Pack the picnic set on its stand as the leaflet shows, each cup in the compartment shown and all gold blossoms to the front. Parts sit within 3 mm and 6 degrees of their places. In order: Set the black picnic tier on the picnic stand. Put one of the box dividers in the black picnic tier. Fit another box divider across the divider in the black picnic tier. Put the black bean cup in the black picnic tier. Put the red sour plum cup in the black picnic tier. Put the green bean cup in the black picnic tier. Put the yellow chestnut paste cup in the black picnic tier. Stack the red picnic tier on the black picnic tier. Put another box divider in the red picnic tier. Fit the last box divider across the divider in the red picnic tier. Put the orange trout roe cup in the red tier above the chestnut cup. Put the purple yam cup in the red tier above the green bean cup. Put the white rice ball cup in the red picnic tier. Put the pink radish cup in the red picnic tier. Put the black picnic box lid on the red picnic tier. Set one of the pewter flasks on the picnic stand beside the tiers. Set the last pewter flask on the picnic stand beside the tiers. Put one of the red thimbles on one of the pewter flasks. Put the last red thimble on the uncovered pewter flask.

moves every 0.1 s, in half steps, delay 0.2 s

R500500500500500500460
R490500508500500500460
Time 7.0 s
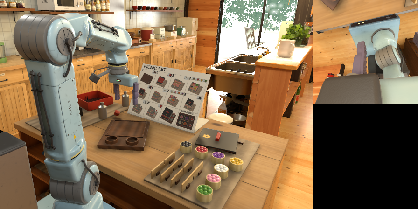C521 R465576460500600501582500443072e440515383

R475498519500500500460
R453498537500500500460
R433500552500498500466
R420504562
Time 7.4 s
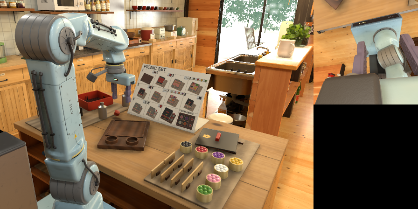C521 R462575463500600501582500443045e440515384

R416508564500498500500
R414514566
R414518566500496500500
R418522564
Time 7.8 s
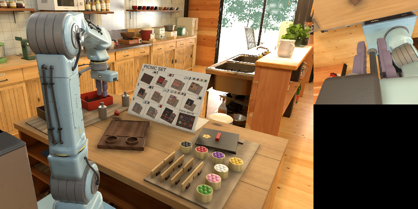C521 R444577477501600501583500444018e441514394

R418524564502498502500
R418528564502496502500
R418532564
R420536564500498500500
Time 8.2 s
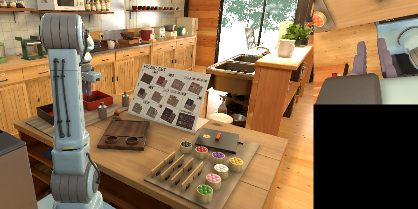C521 R425582491500600501584500446018e440515410

R420540564500496500500
R422544560
R422548560502496500500
R426552558
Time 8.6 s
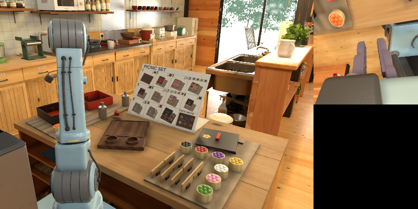C521 R407590505500600500585500448018e436519428

R430558556502498502500
R437566550
R449568543502498500500
R463558531
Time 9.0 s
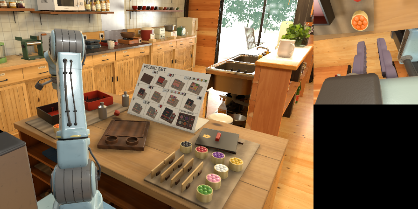C521 R390602517500600501586501450018e429527445

R479542519500498500500
R492524508
R498510502
hold
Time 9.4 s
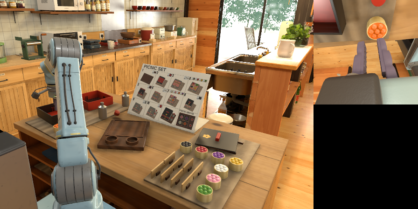C521 R383613523500600501587501451018e423535456

hold
R502498502
R512498512500496500500
R523496527500488500500
R537494541500466500500
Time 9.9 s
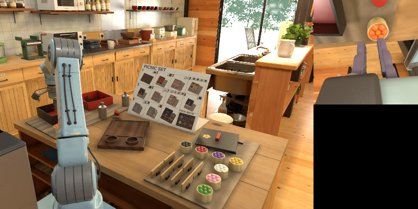C521 R383613523500600501587501451018e423535456

R547492549500446500500
R551492551500436500500
R549492553500432498500
R547492553500430498500
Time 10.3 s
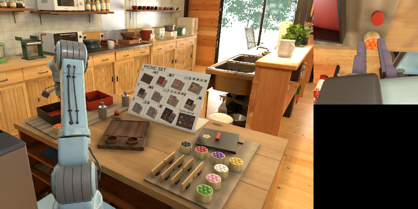C521 R392612533500600501598501480018e429539463

R549496553500430500500
R549498551500430500500
R547498551500430500500
R547500553500430500500
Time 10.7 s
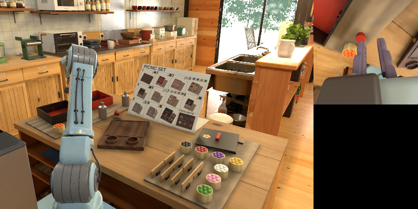C521 R401610543500600501597499526018e433544469

R549504553500430500500
R545510549500438500500
R541514545500448500500
R527516533500468500500
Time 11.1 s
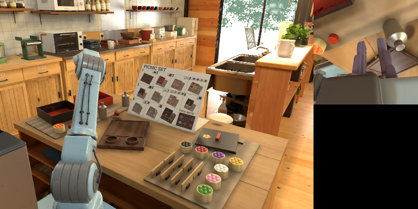C521 R412611554501600501570499571018e438553477

R515514518500486500500
R508508506
hold
hold
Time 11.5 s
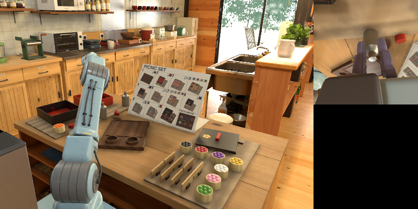C521 R418614562500600500549499587018e439561483

hold
R486498496
R468494489
R442492482500504500500
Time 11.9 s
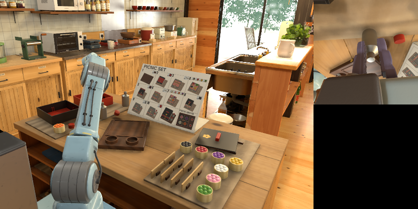C521 R418614562501600501549499587018e440561483

R423492478500508500500
R411494474500508500500
R409496471500510500500
R407498471500512500500
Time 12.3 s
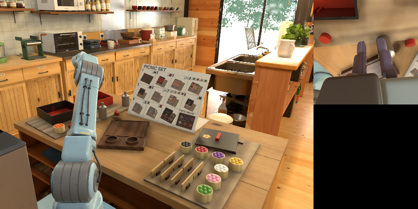C521 R404612558501600501553499585018e434559481

R407500471500510500500
R407502471500510500500
R409504473500512500500
R409510473500512502500
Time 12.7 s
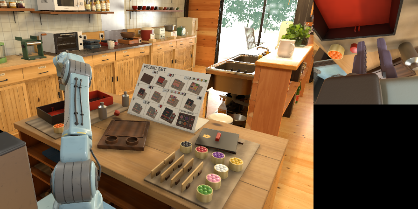C521 R384612551501600501559499581018e423558479

R411514474500510502500
R421518476500508500500
R435520480500506500500
R456518487
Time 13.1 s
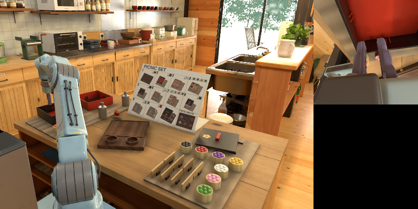C521 R364614545500600501566500575018e411561477

R476514493
R490508498
hold
hold
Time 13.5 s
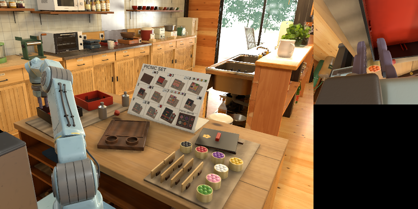C521 R356618542500600501567500574018e405564477

R502516500
R502532500
R504540502
R504536502
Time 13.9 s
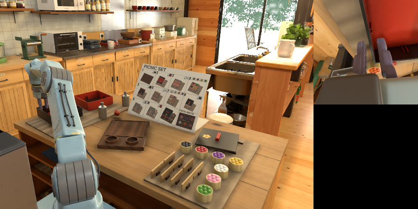C521 R356622542500600501567500574018e405565477

R502526502
R500516502
hold
hold
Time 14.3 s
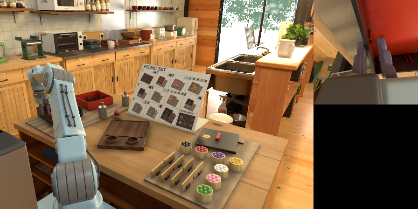C521 R356627543500600500567500574018e406566478

R502500500502502500482
hold
R500498500500500500500
hold
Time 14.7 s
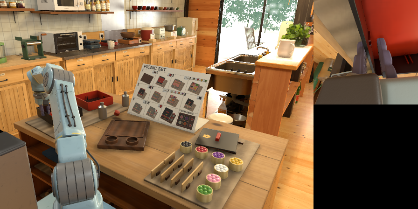C521 R356628543500600501568499574015e406566478

R500500500
hold
hold
hold
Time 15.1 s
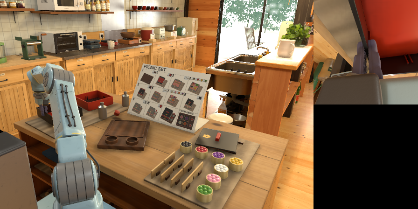C521 R356628543499600501568500574004e406566478

R500480500
R504458498
R520432493500496500500
R538416485502492498500
R559416476502490498500e551432469
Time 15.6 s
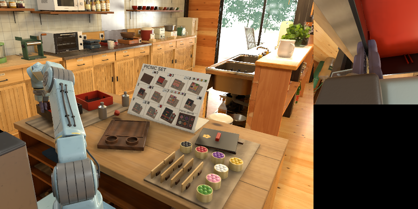C521 R357622542499600501567500574004e406565478

R573430468500486498500
R587446464500484498500
R593454461500482498500
R597464459500482498500
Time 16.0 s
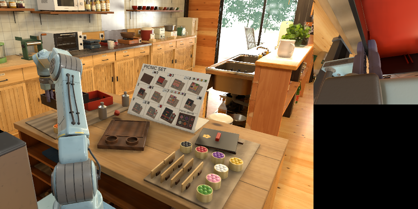C521 R371606537500600501560500580004e416551472

R599474459500482498500
R597480459502482498500
R601486459502482498500
R601492459500484498500
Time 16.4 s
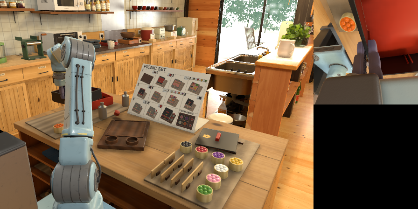C521 R392599528500600501548499587004e432537461

R599496459500484498500
R599500459502482498500
R599504459502482498500
R599510459500482498500
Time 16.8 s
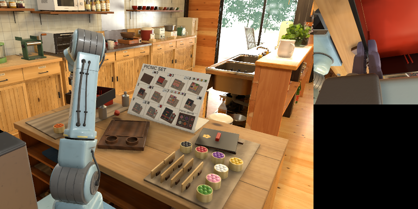C521 R415598519501600501536499593004e444528448

R599516461500482498500
R597522461502484498500
R597528461502484498500
R593536463502484498500
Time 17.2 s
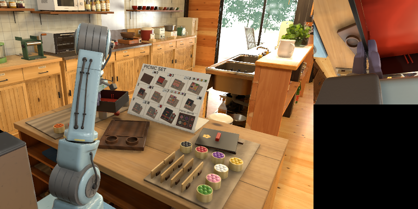C521 R437601510502600501523499597004e451523436

R589544464502484498500
R575552470500486498500
R559556476500490498500
R540548485
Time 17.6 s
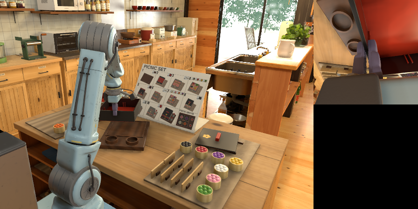C521 R459612502503600502509498600004e458521430

R522532491
R508516496502500500500
hold
hold
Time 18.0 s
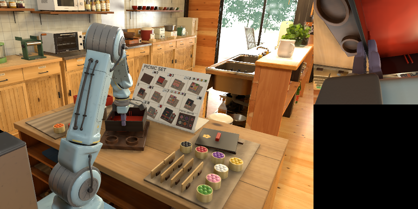C521 R465620499503600501507498600004e462522432

hold
R498510500504500500500
R498520500
R498520500
R498512500
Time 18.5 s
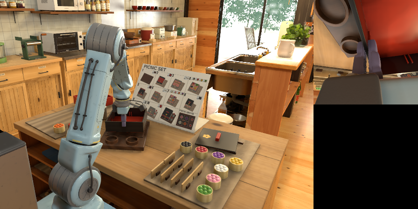C521 R465621499503600502507497600004e462522432

R498506498
R496502498
R498500498502500502500
R500500500500500504500
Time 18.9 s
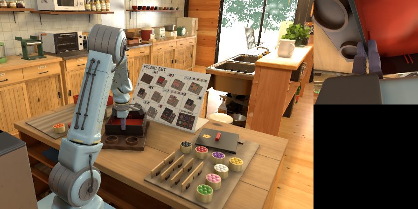C521 R464624499503600503507497600004e462523433

R502500502498500504500
R502500502
R502500502500500502500
hold
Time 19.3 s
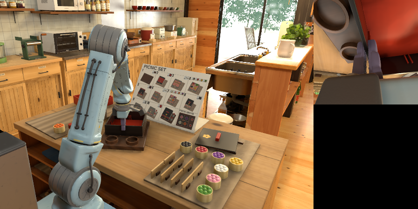C521 R464625499501600501507499600004e463524434

R500502500
hold
hold
hold
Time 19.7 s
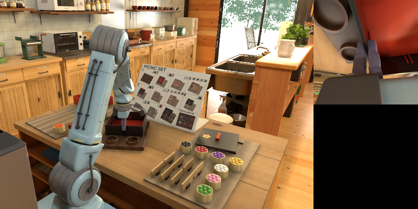C521 R464625499500600501507499600004e464524434

R500500500500500500510
R500500500500500500507
hold
hold
R500492500
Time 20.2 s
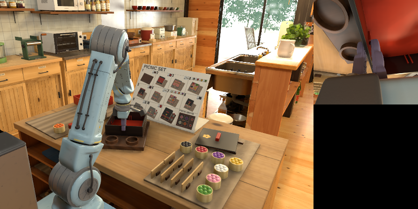C521 R464625499500600501507499600013e464524434

R500478496
R502458492
R504440490500502500500
R519442479500516500503
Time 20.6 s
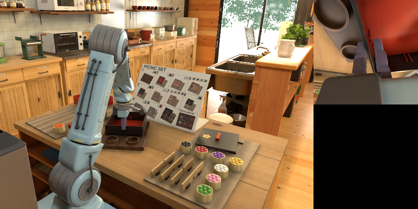C521 R464623499500600501507499600013e463523433

R541460457500538500500
R554480443498556500500
R552492443498566500500
R547498447500570500500
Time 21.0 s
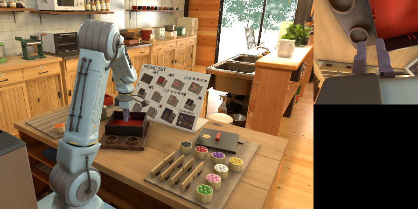C521 R469612493500600502522498598016e459519423

R547500447500570500500
R549504447498570500500
R549506449498570500500
R547508449500570500500
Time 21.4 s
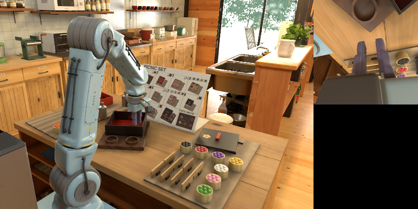C521 R482611480500600501572499569016e455517414

R547510447500572500500
R547512449500572500500
R547514449498570500500
R547516449498570500500
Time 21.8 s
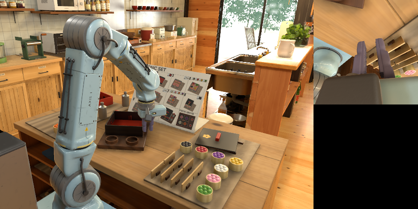C521 R491612470500600501596499527016e455516412

R545520451498570500500
R543526453500566500500
R541532457500558498500
R533532465498542498500
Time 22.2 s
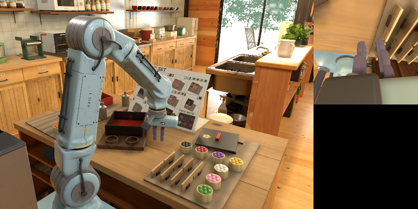C521 R502616458500600500596500473016e457516411

R521528479500522500500
R510520488
hold
hold
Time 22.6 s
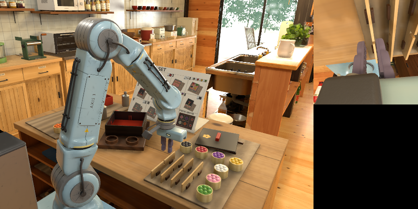C521 R509623451500600501583500444016e462517412

hold
R502516498
R502532498
R502538498498500500500
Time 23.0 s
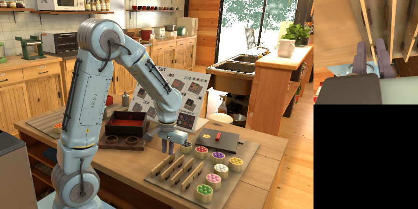C521 R510624450501600501583500444016e463518412

R502534498
R502526498
R502516498
hold
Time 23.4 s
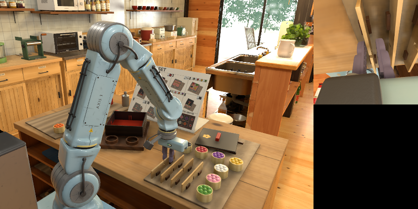C521 R510632450500600500583500444016e468519416

R500502500
R500500500500500500484
hold
hold
